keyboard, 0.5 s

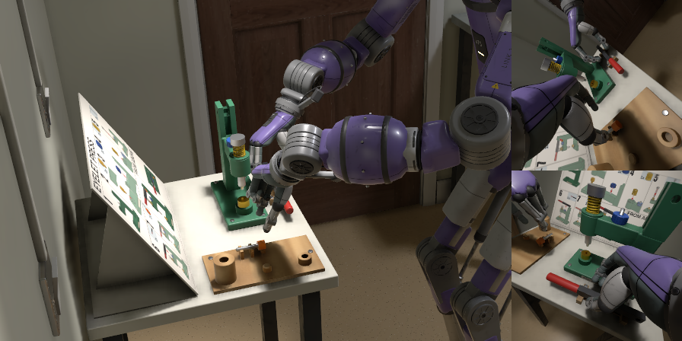R -19 849 1493, 11 93 -34, -95 0 -30, 30, tips 15 25 125, 21 69 125, 4 70 125, -12 70 122. L -44 817 1279, -36 93 -9, 24 0 -97, 26, tips 15 -18 124, 15 -75 125, 6 -44 74, -10 -40 66. Base. Camera 904, -4 49 87, 100 7 0

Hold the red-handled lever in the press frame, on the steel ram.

L> a5 f30 s1
